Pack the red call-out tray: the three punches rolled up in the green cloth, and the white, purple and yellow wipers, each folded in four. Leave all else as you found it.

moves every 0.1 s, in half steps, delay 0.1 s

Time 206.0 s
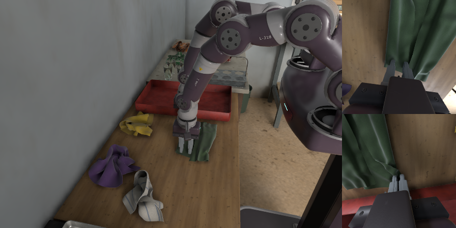C533 R512656473499600500402500522007e543536468 L511656422500600500598500479023e540538402

L500502500
L499502498
L501502498
hold
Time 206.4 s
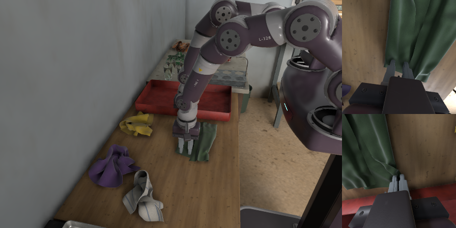C533 R512656473499600500402499522007e543536468 L511657422500600501598500479023e540539402

hold
L502500499500500500496
L500502500
L498502501500500500495
hold
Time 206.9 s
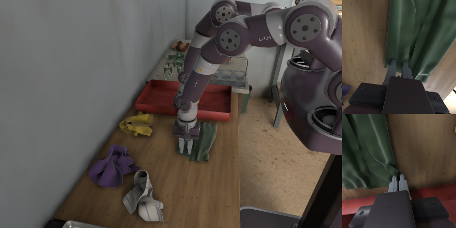C533 R512656473499600500402499522007e543536468 L511657423500600501598500479019e540539402

L498502501500500500493
L496502501500500500493
L496500499500500500495
L496500499
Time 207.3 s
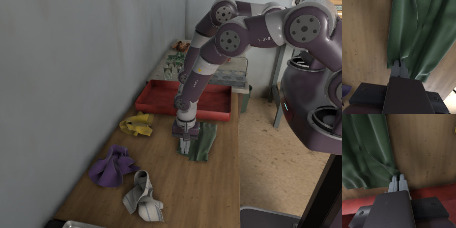C533 R512656473499600500402499522007e543536468 L510657423500600500598500479005e540539402

L498502501
hold
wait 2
R504502499 L498500499
R504500499 L496498499
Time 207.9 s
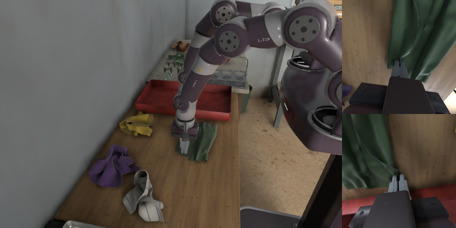C533 R512656473499600500402499522007e543536468 L509657423500600500598500479002e540540402

R502498499 L494496500
R501496498502500499500 L494494500
R499492498 L493490498501502502500
R498488499502502499495 L491488496
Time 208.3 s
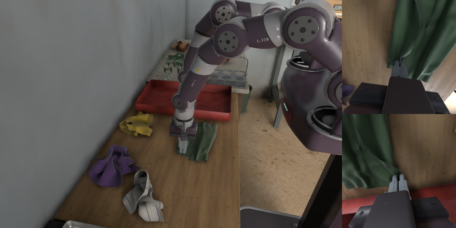C533 R512656473500600500402500522006e543536467 L508656423500600500598500479002e539539402

R494478500 L486482495
R489470499500502500500 L482476494
R487466497500504500500 L479472491
R489464497500504500500 L480470489
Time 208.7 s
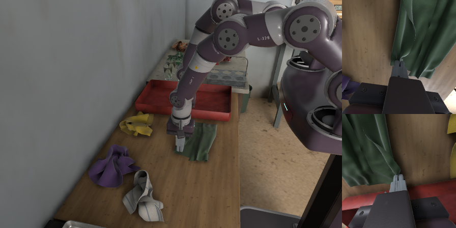C533 R510652473500600501403500523002e544533467 L505653422500600501597501478002e538537400

R498462494500504500500 L491470488
R510458491 L503470489
R520458491500504500500 L513468486
R524458490 L517466485
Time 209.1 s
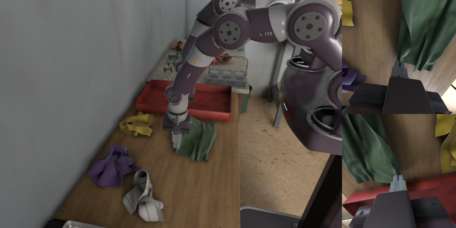C533 R509644472500600501403500526002e546526466 L502647420499600501597501478002e538532398

R524460490499502498500 L519468485
R522460490499502498500 L517470487
R519466493 L514476490
R515476494500502500500 L510482491
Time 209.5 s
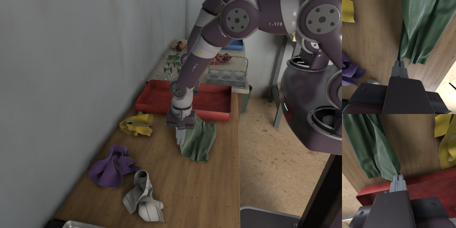C533 R514636470500600501404500527002e549517464 L505641417499600501597501478002e541525396

R510488497 L507490494
R504494499
hold
hold
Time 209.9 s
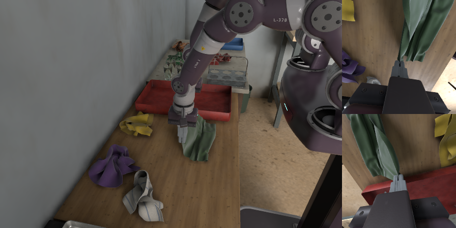C533 R516632469500600500404500528002e551514464 L507637416500600501597501478002e542523395

hold
R508496498 L506498498
R514494496 L512496497
R523492494 L519494493498500501500
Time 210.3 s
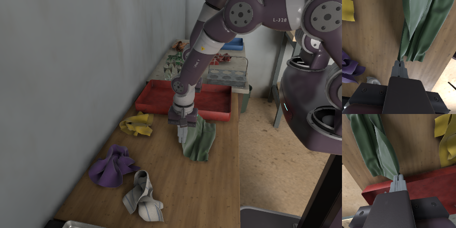C533 R516632469500600500404500528002e551514464 L507637416500600501597500478002e542523395

R533492491 L527492491
R542490487 L535490491
R546488486 L539492490499498498500
R550488485 L541492489
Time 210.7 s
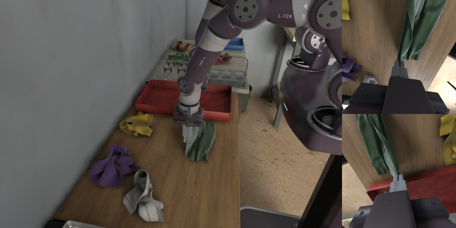C533 R522630467500600501404500529002e553510463 L512636415499600500597501478002e545520395

R550492487 L539494490
R548498487e503484497 L537498492
R548506487 L535502493
R544512486 L535508491
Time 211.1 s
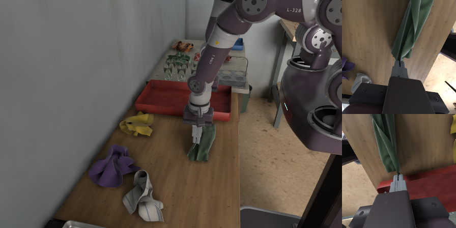C533 R533629464500600501404500528002e556506461 L520635413500600500598500479002e549516395

R546518486 L535510491
R546518486 L535510491
R546520488 L533512491
R544522488 L531514492
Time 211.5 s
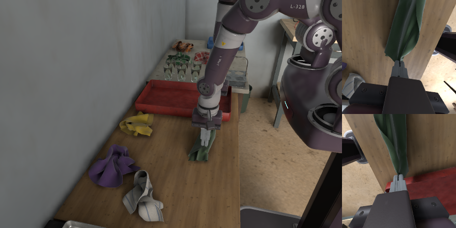C533 R542633461500600500404500528002e555507460 L528637411500600500598500479002e551516395

R541526489 L530516494
R537530490 L527518493
R535534491 L523522494
R532536489 L521522494
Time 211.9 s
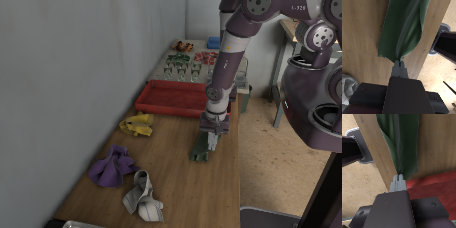C533 R551639459500600500404500529002e553511459 L534641410500600500598500479002e552517396

R530536490 L523524494498500501500
R525532493 L521522494
R523528494 L516516498
R517520495 L512512499
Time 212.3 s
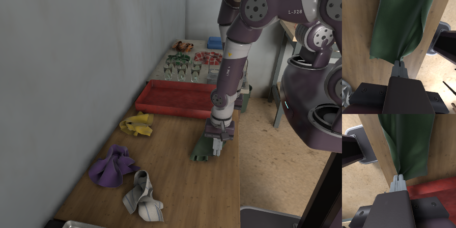C533 R556646457500600500404500528002e550520457 L538646409500600499598500479002e552521398

R514512496 L510508497
hold
hold
hold
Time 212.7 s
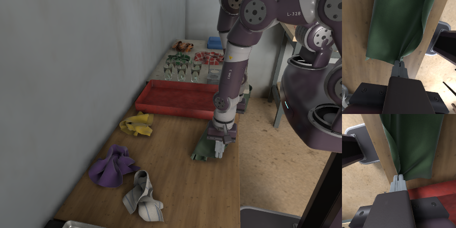C533 R560650457500600500404500528002e548524457 L540648408500600499598500479002e552523399

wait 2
R501504498 L503504497
R503508497 L505510497
R506514498 L508516498502500499500
R508516500 L508520498
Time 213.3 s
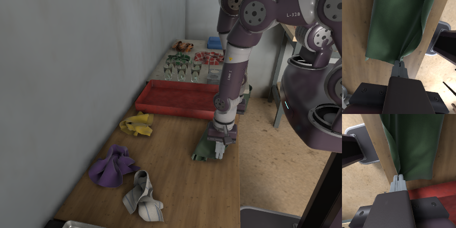C533 R560651456500600500404500528002e548525457 L540649408500600499598500479002e552524399

R508514500 L507518496
R506510498e496508501 L505512497502502501500e505514495
Le507510494
L504500499500500500500
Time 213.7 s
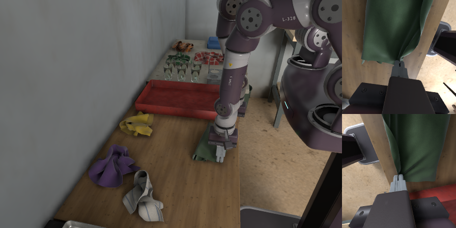C533 R561654456500600500404500528002e547528457 L541653408500600500598500478002e552527400

hold
L502500499
hold
hold
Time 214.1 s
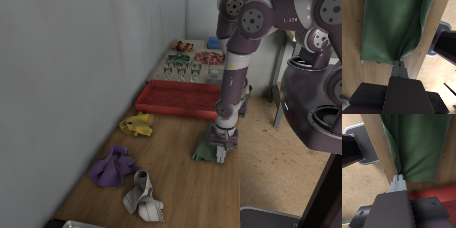C533 R561654456500600500404500528002e547528457 L542654408500600500598500478002e552527399

hold
R508502498498502499514 L506498498500500500514
R514502498498502499520 L512500497500500500520
R524500496 L519498495
R527494493500500500506 L525494493500500500506
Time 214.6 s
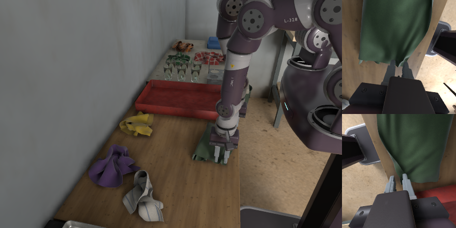C533 R562654456500600499404501529022e547529457 L543654407500600500598500478022e552527400

R519480493e499500496 L521482494e531488486
R509464496500500500507e511466495 L512468499500500500507e530474482
R499454498e522448496 L503456503e519464487
R487452499500500500512e527444499 L494452510500500500512e514462490
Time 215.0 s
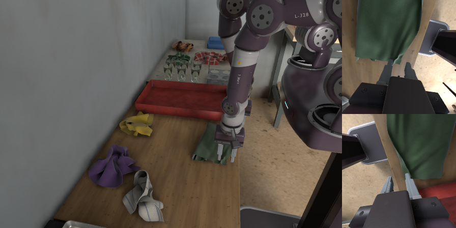C533 R566650455500600499404501529035e548526456 L546650407500600500598500478035e557524397

R463464501e518456504 L477466525500502500500
R441484505500500500513 L462484535500506500513
R427494507 L453492541500506500500
R429494506500500500512 L455492541500506500512
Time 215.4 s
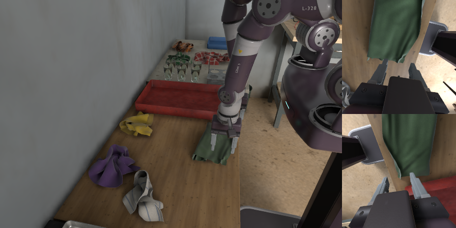C533 R558643455500600499404500529060e552517456 L542643411500600500597500476060e558519397

R443494505 L465494534
R457494503500500500500 L474494526500504500500
R463494501 L476494521
R469496500 L478494518501502502500
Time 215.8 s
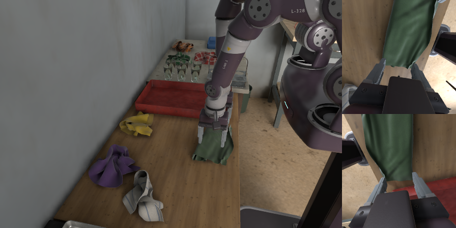C533 R546643457500600499404501529072e551515457 L534642418500600500596500473072e555521400

R484498500 L490498509
hold
R502498499
L502498499
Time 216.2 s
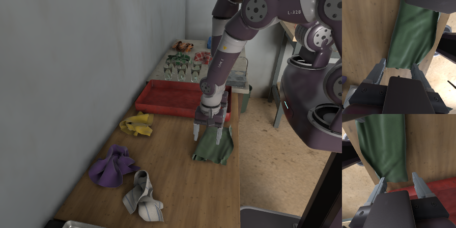C533 R541642457501600500404501529072e550516457 L530642421500600500596500472072e554522401

hold
R501500498500500500500 L500500500500502500500
R501502496500502500500 L501504504500504500500
R502506493502506501504 L501508510500506500504
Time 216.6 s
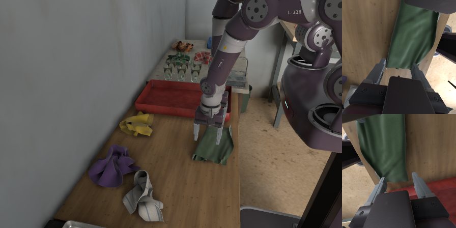C533 R541642457501600500404501529072e550516457 L530642422500600500596500472072e554522401

R502512491502508501500 L500512515500508500500
R501514489502508501506 L498516517500508500505
R501516489502508499500 L500518516500508500500
R500518492500506500500 L499520513502508499500
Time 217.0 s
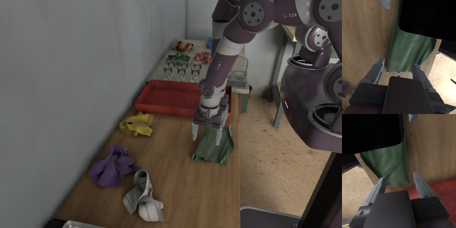C533 R541645455500600500406500534078e549518455 L530645424500600499594500466078e553525403

R501522496 L500522506
R501522498501502502500 L501522502
R502518499 L502518499
R502512499 L502512499
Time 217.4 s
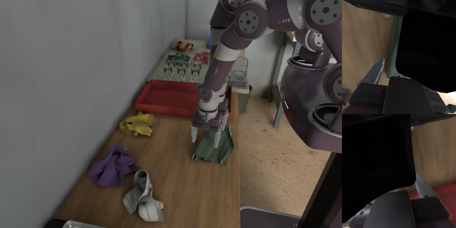C533 R541650454500600500407500537078e547523454 L529650426501600500593499463078e552530405

Re527510501
Re529506501 L501500498
Re530504503
Re530504503
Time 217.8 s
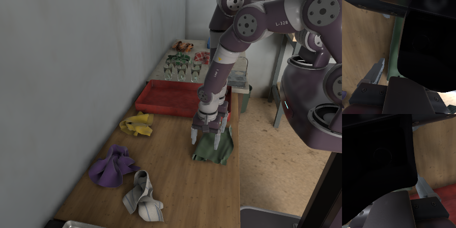C533 R541651454500600500407500537078e546524454 L529652426501600500593500463078e552531405

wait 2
R500500500 L502500499
R500504500 L502504499
R502506499 L502508499
R502508499 L502510499
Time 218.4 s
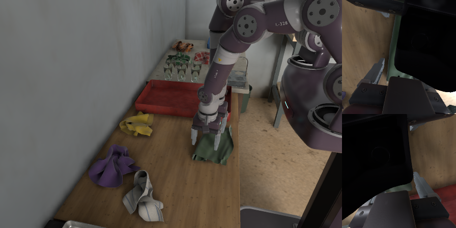C533 R541652454500600500407500537078e546525454 L530652426501600500593500463078e552532405

R500508500 L502510499
R500508500 L502508499
R502508499500498500500 L502508499
R502508499 L502510499
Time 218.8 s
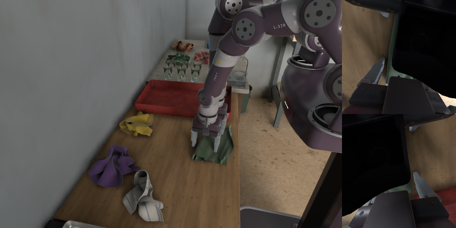C533 R541654454500600500407500537078e546527454 L530655426500600500593500463078e551534406

R500508500 L502508499
hold
hold
hold
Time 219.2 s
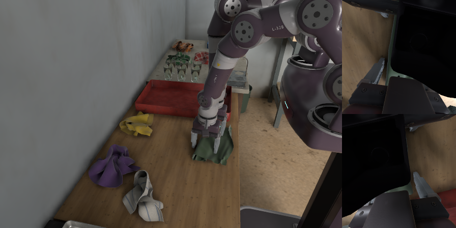C533 R541656455500600500407500536078e545529455 L530656426500600500593500463078e551535406

R501498498500500500488 L501500498499500502488
hold
R502498499 L502498499500500500500
hold
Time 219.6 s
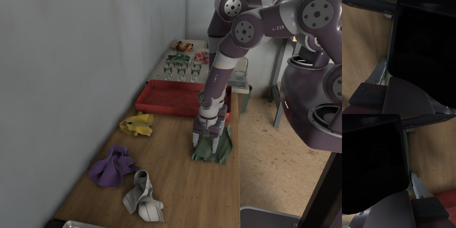C533 R541656454500600500407500536066e545529454 L530656426500600500593500463066e551535406

hold
R502498499500500500490 L502498499500498500490
hold
L502500499500500500500
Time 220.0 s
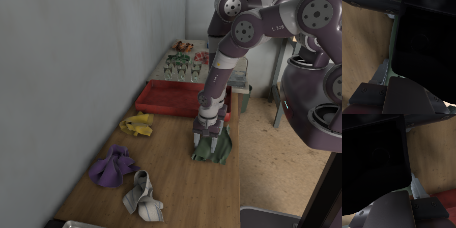C533 R541656455500600500407500536056e545529455 L530656426500600500593500464056e551535406

R501500498500500500490 L502500499500500500490
hold
L501498498
R502498499500500500490 L501498498500502500490
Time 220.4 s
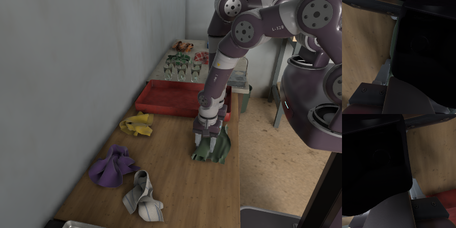C533 R541656454500600500407500536046e545529454 L530656426500600500593500464046e551535406

R502498499500500500490 L502498499500500500490
hold
hold
R502500499500500500490 L500498500500500500490
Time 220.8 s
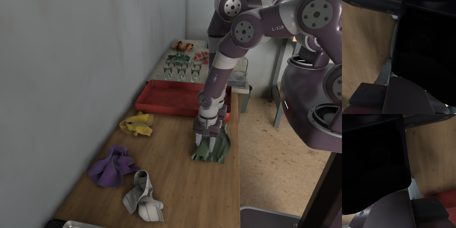C533 R541656454500600500407500536042e545529455 L530656426500600500593500464042e551535406

R502500499500500500490 L500498500500500500490
R502498499500500500490 L502498499501500502490
R502498499500500500490 L502498499501500502490
R502498499500500500490 L502498499500500500490
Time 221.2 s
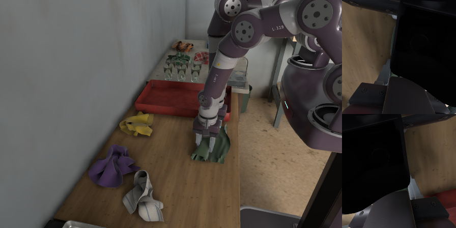C533 R541656455500600500407500536041e545529455 L530656426500600500593500464041e551535407

R502498499500500500490
hold
hold
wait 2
R501496498 L502494499
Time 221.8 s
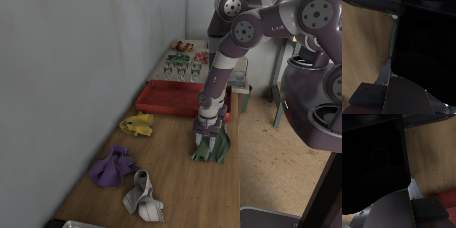C533 R541656455500600500407500536041e545529455 L530656426500600499593500464041e551535407

R501490498 L502490499
R502486499 L500486500
R500482500500500500490 L500482500502500499500
R502480499500500500490 L502480499
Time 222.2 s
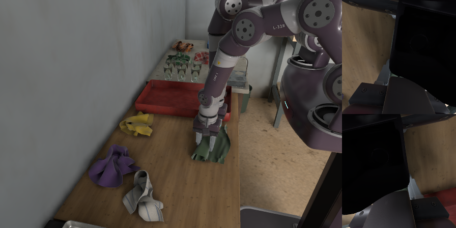C533 R541654455500600500407500537041e545527455 L530655426500600500593500463041e551534406

R501480498501500502490 L502480499
R501484498 L500484500
R499488498 L500488500
R500492500 L502492499
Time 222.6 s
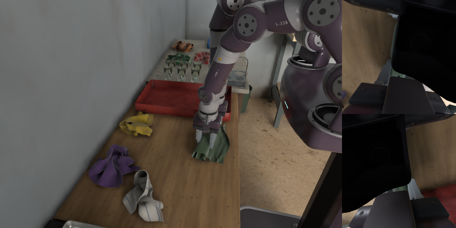C533 R541651454500600500407500537041e547524454 L530652426500600500593500463041e552531405

R500494500500500500500
L502496499
hold
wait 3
R501492498 L502492499
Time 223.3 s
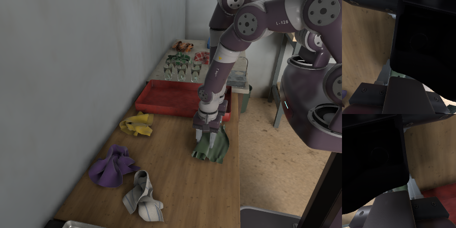C533 R541650455500600500407500536041e547523455 L530651426500600500593500463041e552531405

R499486498 L500486500
R498476499 L498476501
R494466502500498500500 L498466501502498501500
R494460502 L498460501502496501500
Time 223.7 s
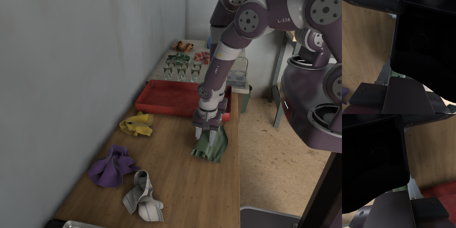C533 R540647455500600500407500536041e548521455 L529648426500600500593500463041e552529405

R494458500500496500500 L498458501500496500500
R492456502 L496456501
R489454505500498500500 L493454504500496500500
R486456508500496500500 L491454506499494498500
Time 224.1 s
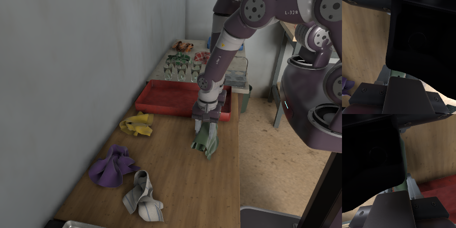C533 R538638455500600500406500534041e551513455 L528639427499600501594501466041e554522403

R484456508501494502500 L492456508499494498500
R482456511501494502500 L488458511500494500500
R481458513500494500500 L487458512500494500500
R479460516500494500500 L487460514500494500500
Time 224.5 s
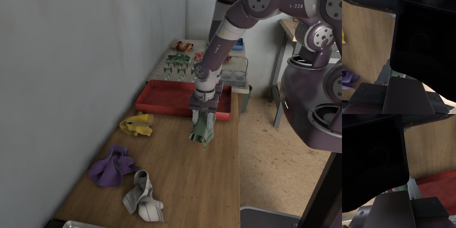C533 R534629458500600500405500530041e555506457 L525630429500600500595500470041e555516401

R480462518500494500500 L488464516500494500500
R485468521500496500500 L493468520500494500500
R490474525501496502500 L496474526502494499500
R496482532501496502500 L502482532
